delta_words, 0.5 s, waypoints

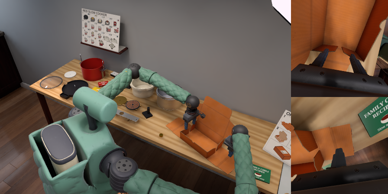R 494 1207 954, -4 100 5, 64 7 -77, 0. L 282 1201 1210, 1 100 1, -77 2 -64, 69. Base. Camera 1289, -1 62 79, 100 2 0

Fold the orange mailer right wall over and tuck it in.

R right 40 down 45 near 52 tipnear 3 tipright 2 L down 15 away 1 tipaway 0 open 2 B500500500
